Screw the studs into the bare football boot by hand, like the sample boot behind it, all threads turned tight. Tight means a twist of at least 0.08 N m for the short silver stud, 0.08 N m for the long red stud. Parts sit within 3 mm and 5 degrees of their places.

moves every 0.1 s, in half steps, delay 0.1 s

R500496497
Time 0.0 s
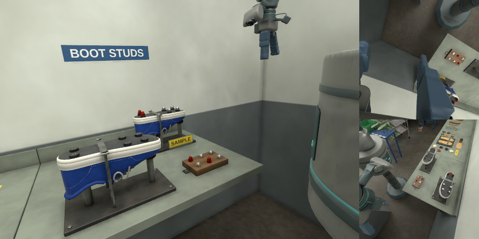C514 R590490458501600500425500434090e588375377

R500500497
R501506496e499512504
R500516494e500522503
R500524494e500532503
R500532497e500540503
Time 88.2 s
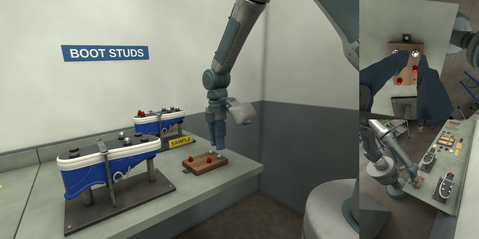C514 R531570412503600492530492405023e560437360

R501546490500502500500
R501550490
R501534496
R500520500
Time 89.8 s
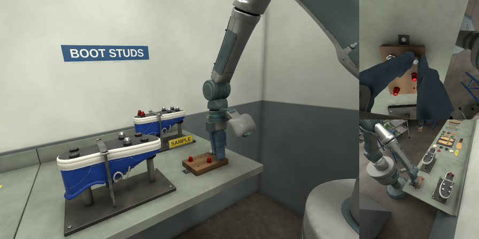C514 R531578411503600492530491405013e557441364

R465422484500450500500
R446414478500432500500
R432408475500424500500
R423408469500420500500
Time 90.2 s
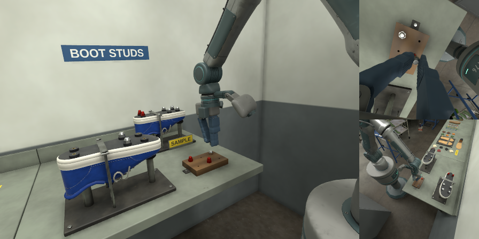C514 R523562408506600494563492423013e558435355

R417412468500420500500
R411414467500420500500
R408418467499420498500
R405422466500420500500
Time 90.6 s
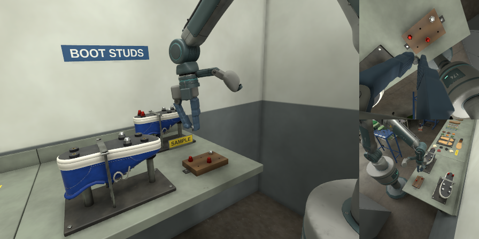C514 R506545402509600498595491469013e556431345

R402426465500420500500
R399430464500420500500
R396438463500420500500
R395448463498420502500
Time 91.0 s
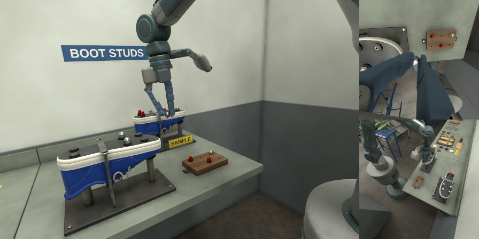C514 R485530395510599504596489526013e550432339

R402468464499422502500
R414492469499426502500
R439516478499442502500
R467530488500466503500
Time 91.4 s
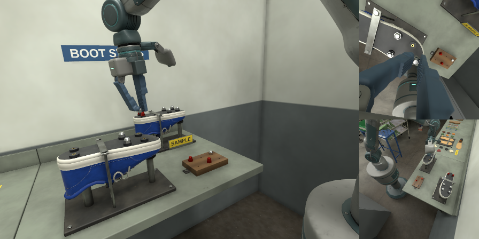C514 R466525388508599507569489572013e541435337

R490528495500486503500
R502514499
hold
hold
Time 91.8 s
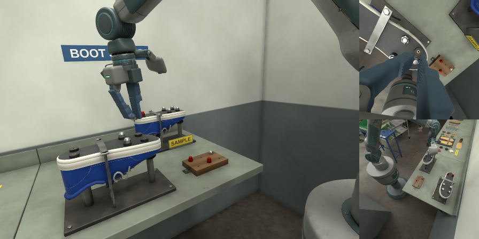C514 R463530387506599508561490579013e538437337

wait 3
R504498502
hold
hold
R504496499
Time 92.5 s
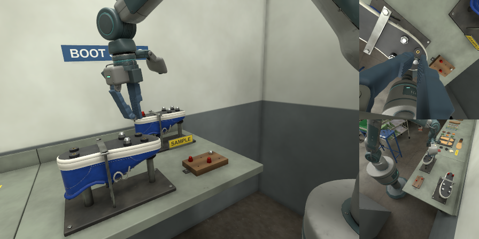C514 R463530387506600508561490579013e538437338

hold
R504500502
R506520508502500499500
R508538514503500498500
R507544510503500498500
R505534504
